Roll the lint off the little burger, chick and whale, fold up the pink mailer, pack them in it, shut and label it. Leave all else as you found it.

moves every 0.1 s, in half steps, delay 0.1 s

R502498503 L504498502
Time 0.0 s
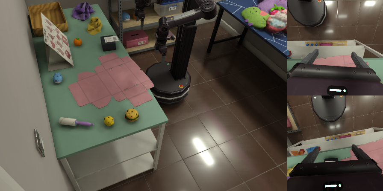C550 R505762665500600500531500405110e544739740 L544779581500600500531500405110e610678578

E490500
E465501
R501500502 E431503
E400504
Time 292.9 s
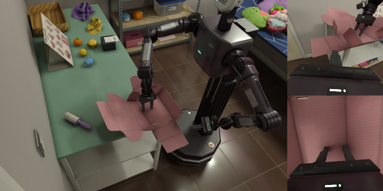C550 R522813485509598482410500456049e522719566 L586809443405530499499500600000e660727405

L413536504
L417486501498506499500
L456448496499516497500
L477432499499532493500
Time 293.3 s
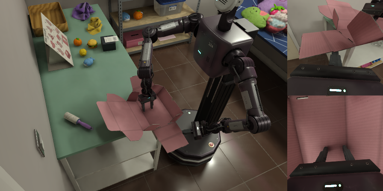C550 R522813485509598482410500456049e522719567 L573819444404529499499500600000e654735408

L475430507498546488500
R505526509 L475442513497546486500
L477458518496538485500
L479468524495534487500
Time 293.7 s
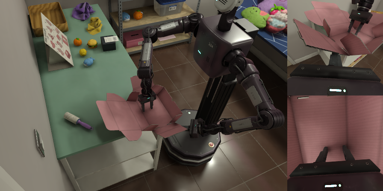C550 R522813485508598481410500457049e522719567 L567805444411537526528500596000e659715401

L479470524495532487500
L471472531492538483500
L461474544487546479500
L456484551484544478500
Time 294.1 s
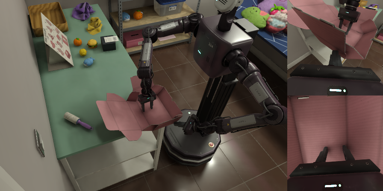C550 R522813485509598481410500457049e522719567 L562799449425549545551500586000e661708401

L458494552483538479500
L487498516494512493500
L525496467509480510500
L551510443517458521500
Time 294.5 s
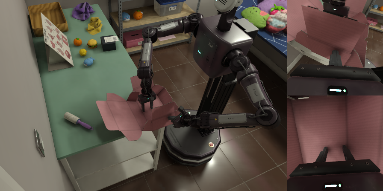C550 R522813485509598481410500457049e522719567 L554797457444562555571500571000e654711399

L553526447519448526500
L544538458515448526500
L535542469509452524500
L538528488506466516500
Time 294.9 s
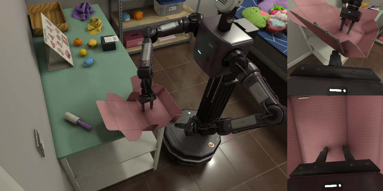C550 R522813485509598481410500457049e522719567 L565802445418544537541500591000e662710401

L550508506
L554494517499496502500
L555490519
L539494515
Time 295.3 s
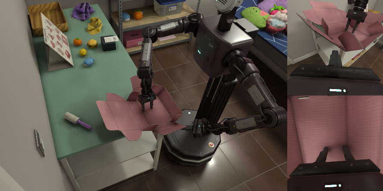C550 R522813485509598481410500457049e522719567 L575805445411537525527500596000e662713402

L517498507
hold
L499500502
hold
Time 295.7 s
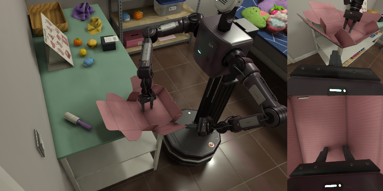C550 R522813485509598481410500457049e522719567 L580804446410537525527500596000e664712402

hold
hold
L498500504
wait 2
L499492502506500502536
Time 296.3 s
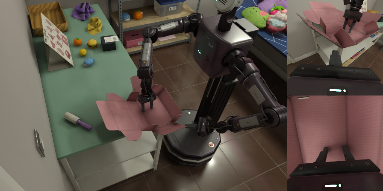C550 R522813485509598481410500457049e522719567 L580804447410537525527500596000e664712402

L502458510536498511500
L505424518571496518500
L509424539589494510500
L509442560596490500500e487530501
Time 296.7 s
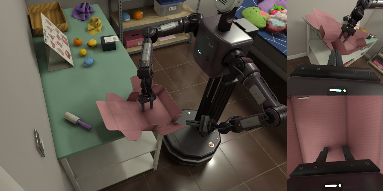C550 R522813485509598481410500457049e522719567 L581794449407519533526468591010e664711402

L503468573599486488500
L495488576599486477500
L489500571598486466500
L482502562592486459500
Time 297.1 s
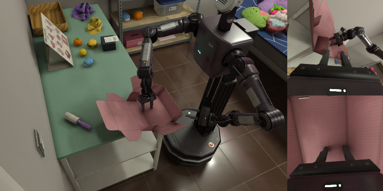C550 R522813485509598481410500457049e522719567 L581788465405506532510412546036e661720403

L476502555586486452500
L472502551582488446500
L466504544571492437500
L463508541560498432500
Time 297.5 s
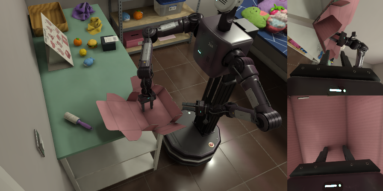C550 R522813485509598481410500457049e522719567 L576788475406519530477403490036e660724404

L466512538543502431500
L471516533526504430500
L478518530513502434500
L485520529504502441500e440506487
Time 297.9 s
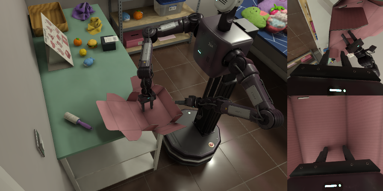C550 R522813485509598481410500457049e522719567 L568791484428556541431440460036e658717401

L490522528498502445500e414518487
L483534525496500463500e413534500
L471550527497500486482
L473548528500500496500
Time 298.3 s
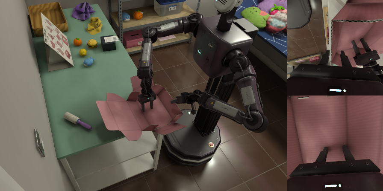C550 R522813485509598481410500457049e522720567 L565796489448575541416463461036e643721400

L482532521501500498464
L491516511
L498506506
hold
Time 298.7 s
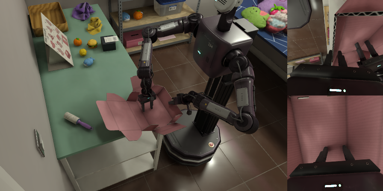C550 R522813485509598481410500457049e522720567 L561804493450576541415465461012e635728402

L505504504
hold
R506524511
R506506511
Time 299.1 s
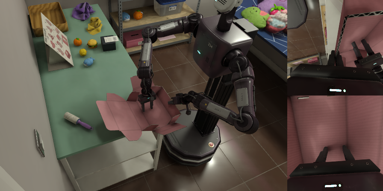C550 R522813485509598481410500456049e521720567 L558802492446574540417461460003e635728402

R506482511
R502458505 L499508513505504485500
R499442502497498501514 L477502518510502478500
R484440513484476513500 L461494520510502476500
